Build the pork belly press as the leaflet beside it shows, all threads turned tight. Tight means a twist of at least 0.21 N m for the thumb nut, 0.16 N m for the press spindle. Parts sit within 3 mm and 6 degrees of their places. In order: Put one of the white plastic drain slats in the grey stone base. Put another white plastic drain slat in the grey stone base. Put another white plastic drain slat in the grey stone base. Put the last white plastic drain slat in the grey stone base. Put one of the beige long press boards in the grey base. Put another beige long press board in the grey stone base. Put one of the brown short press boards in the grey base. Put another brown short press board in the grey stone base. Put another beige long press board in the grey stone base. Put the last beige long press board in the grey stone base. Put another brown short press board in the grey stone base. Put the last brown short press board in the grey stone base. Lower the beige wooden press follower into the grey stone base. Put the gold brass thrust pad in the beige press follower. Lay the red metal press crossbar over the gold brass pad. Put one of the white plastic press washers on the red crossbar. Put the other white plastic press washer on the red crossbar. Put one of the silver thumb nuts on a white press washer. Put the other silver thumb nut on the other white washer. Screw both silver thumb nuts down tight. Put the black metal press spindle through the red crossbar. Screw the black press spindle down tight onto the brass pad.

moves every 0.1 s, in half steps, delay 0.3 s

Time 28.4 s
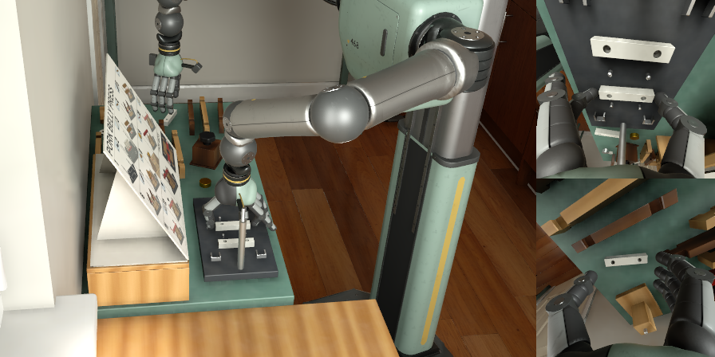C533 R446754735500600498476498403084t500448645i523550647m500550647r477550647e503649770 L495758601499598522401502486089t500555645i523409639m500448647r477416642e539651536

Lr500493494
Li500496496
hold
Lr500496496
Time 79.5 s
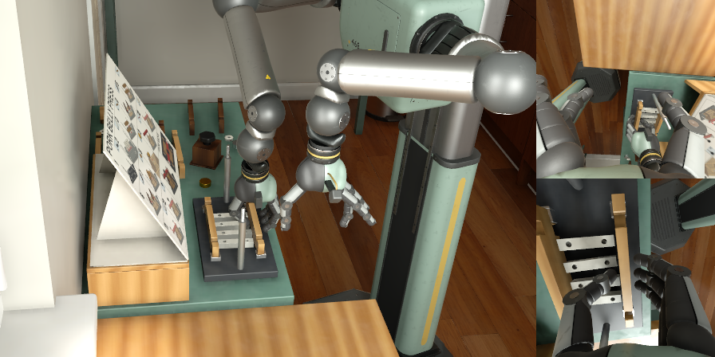C533 R507755598505598521599492515024t500478645i523520647m500520647r477520647e491640644 L533712542500600500401500485096t500558645i523398629m500444647r477398629e597620511

R505414537
R507424558
R507452583502500501500e471460562
R509480602504500500500e469474565
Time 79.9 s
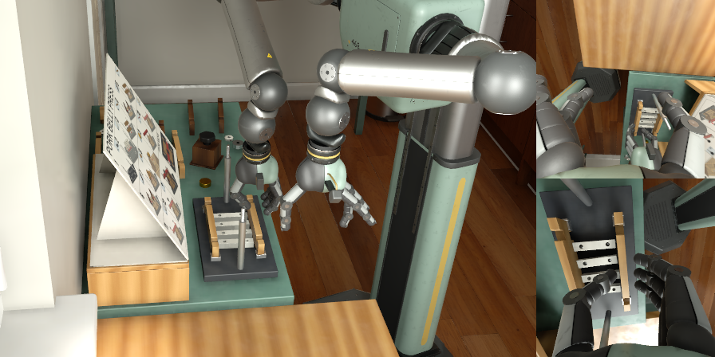C533 R508740601505598521599492515024t500478645i523520647m500520647r477520647e488629650 L534712542500600500401500486096t500558645i523398629m500444647r477398629e597620511

R509498609
R505508609504502500500
R498512610
R492512612504502500500
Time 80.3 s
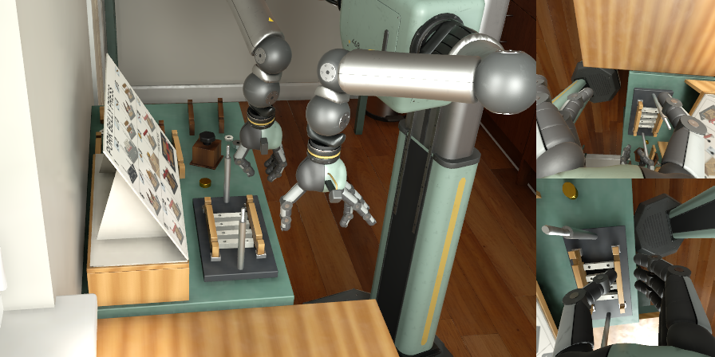C533 R509732620505597522599492515024t500478645i523520647m500520647r477520647e481623666 L534712542500600500401500486096t500558645i523398629m500444647r477398629e597620511

R486512611506502501500e481496574
R480510609
R475510607504500500500
R467510607504502500500
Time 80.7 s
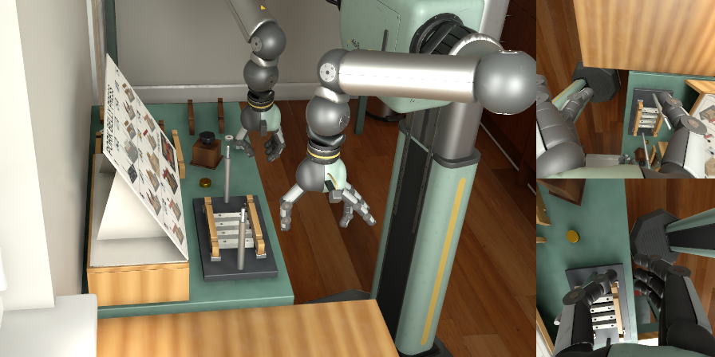C533 R508734644505597525599492513024t500478645i523520647m500520647r477520647e475623683 L533712542500600500401500485096t500558645i523398629m500444647r477398629e597621511

R461510606505502503500
R458508604e505500596
R453508600504500500500e511498599
R450508598504502500500e517504595
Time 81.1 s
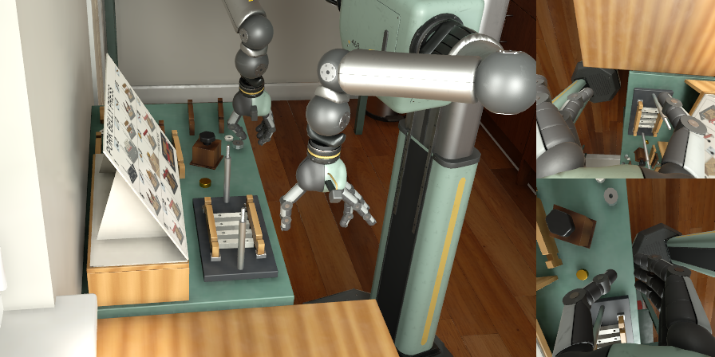C533 R502737668505596528599492511024t500478645i523520647m500520647r477520647e473624704 L533712542500600500401500486096t500558645i523398629m500444647r477398629e597621511

R444508595505502503500e521506593
R441506593505502503500e525508588
R438506594e531510582
R436506593505500503500
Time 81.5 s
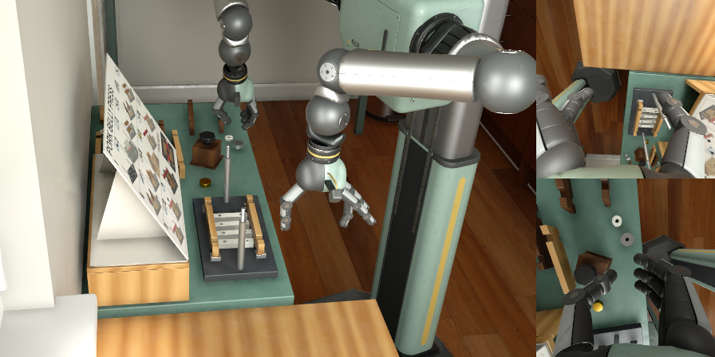C533 R491739690505595530599492510024t500478645i523520647m500520647r477520647e476625726 L533712542500600500401500485096t500558645i523398629m500444647r477398629e597621511

R436506590505500503500
R437506589
R441510584504502502500e529532556
R448516576e525536547
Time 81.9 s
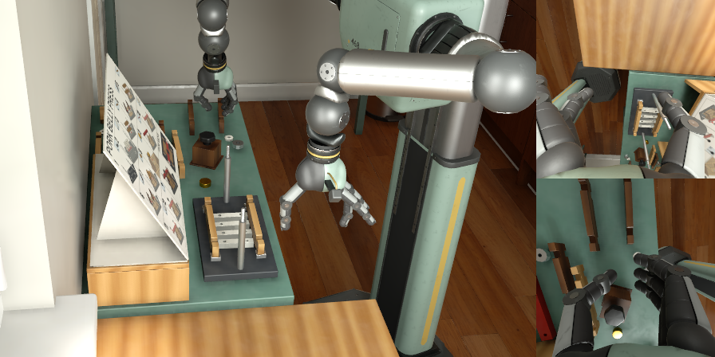C533 R477740710504594533599493509024t500478645i523520647m500520647r477520647e484627744 L533712542500600500401500485096t500558645i523398629m500444647r477398629e597621511

R461534556e511536526
R476546532e498540508
R490542515e495538502
R498532504e496530500
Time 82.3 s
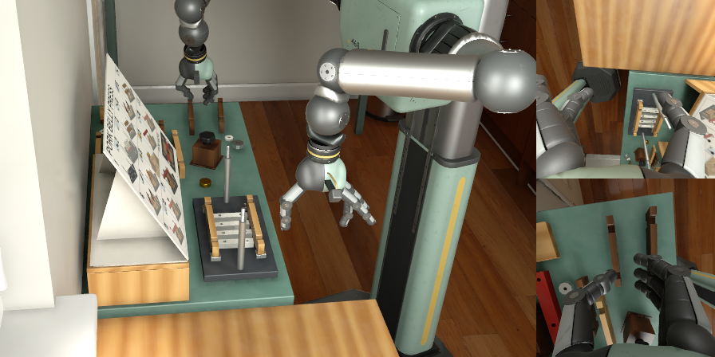C533 R464744727504594534599493508024t500478645i523520647m500520647r477520647e489635755 L533712542500600500401500485096t500558645i523398629m500444647r477398629e597621511

R503514499
hold
R503498499
hold
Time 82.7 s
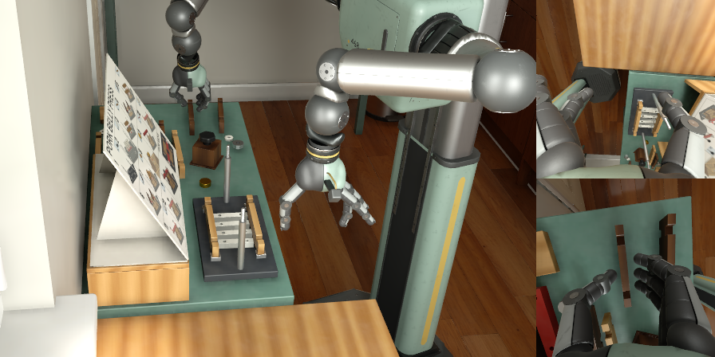C533 R462753730504594535599493508024t500478645i523520647m500520647r477520647e489641755 L533712542500600500401500485096t500558645i523398629m500444647r477398629e597621511

hold
hold
hold
hold
R504498497
